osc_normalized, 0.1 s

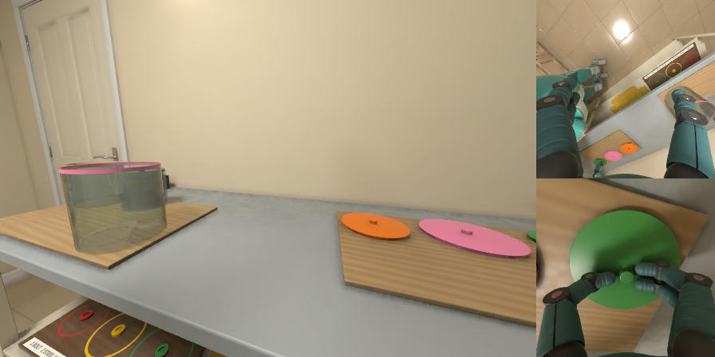R 83 -801 879, -5 -4 -100, -62 -78 6, 24, tips 0 -21 129, 12 20 131, -12 20 131. L 387 268 1271, 1 0 -100, 100 -8 1, 126, tips 0 75 145, 12 -74 147, -12 -74 147. Base. Head -35 10. Camera 184 -53 1085, 81 -57 -18, -57 -82 0

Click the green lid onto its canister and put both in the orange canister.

[0.000, 0.000, 0.000, 0.000, 0.000, 0.000, 0.62, 0.000, 0.000, 0.000, 0.000, 0.000, 0.000, 0.000, 0.000, 0.000, 0.000, 0.000, 0.000, 0.000, 0.000, 0.000, -1.00, 0.000, 0.000, 0.000, 0.000, 0.000, 0.000, 0.000, 0.000, 0.000, 0.000, 0.000, 0.000, 0.000, 0.000]
